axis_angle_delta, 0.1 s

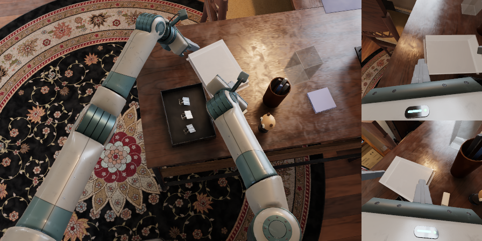R 837 191 53, 61 18 -77, -8 -96 -28, 0. L 896 382 30, 49 -30 -82, -37 -92 12, 0. Camera 363 43 1069, 26 20 -95, 59 -80 -1

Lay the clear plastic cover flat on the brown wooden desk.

right position: 0.0 0.6 -2.2; rotation: 0.25 0.97 0.03 1.4
left position: 0.1 0.2 -0.3; rotation: -0.35 0.92 0.18 0.2
